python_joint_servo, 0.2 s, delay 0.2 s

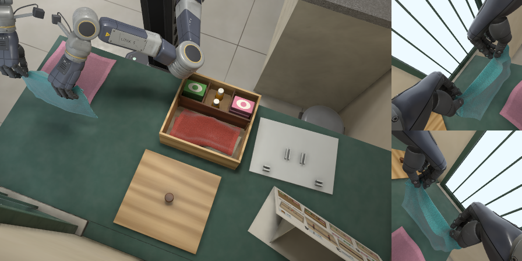R joints 47 99 -68 91 80 -75 27, 567 -173 259, 8 -1 -100, 94 32 8, 0, tips 17 34 124, 21 50 126, 4 47 125, -13 47 121, -27 49 109. L joints 12 93 -62 80 58 -88 39, 571 -17 259, 8 -1 -100, -93 36 -8, 0, tips 18 -37 123, 21 -53 126, 3 -48 126, -12 -47 122, -27 -49 109. Torso joints 500. Base. Camera 894 449 1130, -36 -6 -93, -33 94 7
right.servo_j([0.824, 1.735, -1.188, 1.583, 1.392, -1.312, 0.467])
right.gripper.move(0.000)
right.move_thumb(0.017, 0.034, 0.124)
right.move_index(0.021, 0.050, 0.126)
right.move_middle(0.004, 0.047, 0.125)
right.move_ring(-0.013, 0.047, 0.121)
right.move_little(-0.027, 0.049, 0.109)
left.servo_j([0.217, 1.618, -1.075, 1.397, 1.015, -1.534, 0.676])
left.gripper.move(0.000)
left.move_thumb(0.018, -0.037, 0.123)
left.move_index(0.021, -0.053, 0.126)
left.move_middle(0.003, -0.048, 0.126)
left.move_ring(-0.012, -0.047, 0.122)
left.move_little(-0.027, -0.049, 0.109)
torso.move(0.500)
base.move(0.000, 0.000, 0.000)

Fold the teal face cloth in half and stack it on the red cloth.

right.servo_j([0.707, 1.773, -1.138, 1.660, 1.341, -1.417, 0.647])
right.move_thumb(0.020, 0.070, 0.106)
right.move_index(0.018, 0.028, 0.115)
right.move_middle(0.005, 0.037, 0.119)
left.servo_j([0.394, 1.622, -1.001, 1.571, 1.096, -1.611, 0.667])
left.move_thumb(0.020, -0.070, 0.106)
left.move_index(0.019, -0.029, 0.115)
left.move_middle(0.005, -0.037, 0.120)
left.move_ring(-0.013, -0.048, 0.122)
left.move_little(-0.027, -0.050, 0.109)
torso.move(0.502)
